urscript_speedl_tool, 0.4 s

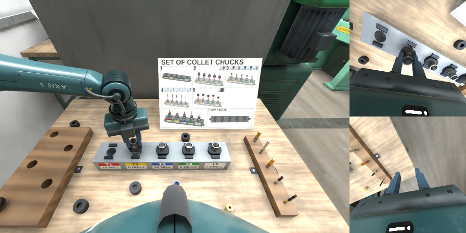R 479 339 169, 1 100 0, 97 -1 -25, 39. L -133 393 286, 0 100 -1, 97 1 26, 24. Base. Head 0 44. Camera 507, 0 69 72, 100 0 0

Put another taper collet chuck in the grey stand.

speedl(in_tool([0.000, 0.000, 0.000, 0.00, 0.00, 0.00]), a=5) # right
rq_move(165) # right
speedl(in_tool([0.000, 0.002, 0.056, 0.00, 0.00, 0.00]), a=5) # left
rq_move(223) # left
set_base([0.000, 0.000, 0.000])
set_head([0.00, 0.00])
